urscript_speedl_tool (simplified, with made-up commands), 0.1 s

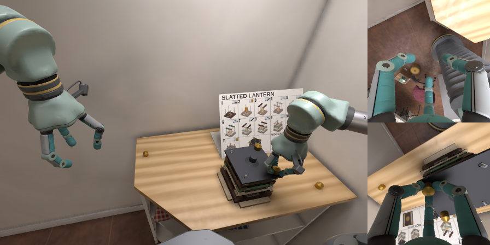R 312 457 334, 0 100 0, -70 0 71, 18, tips 0 -18 147, 14 8 146, -15 9 147. L -257 290 271, 0 100 0, 93 0 36, 63, tips 0 40 147, 35 -20 147, -35 -20 147. Base. Camera 606, 0 61 79, 100 0 0

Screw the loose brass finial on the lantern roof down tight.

right: speedl(in_tool([-0.001, 0.001, 0.003, 0.00, 0.00, -0.25]), a=5)
right: rq_move(250)
right: set_thumb([0.000, -0.022, 0.012])
right: set_index([0.026, 0.020, 0.016])
right: set_middle([-0.027, 0.025, 0.021])
left: speedl(in_tool([0.000, 0.000, 0.000, 0.00, 0.00, 0.00]), a=5)
left: rq_move(141)
left: set_thumb([0.000, 0.000, 0.000])
left: set_index([0.000, 0.000, 0.000])
left: set_middle([0.000, 0.000, 0.000])
set_base([0.000, 0.000, 0.00])
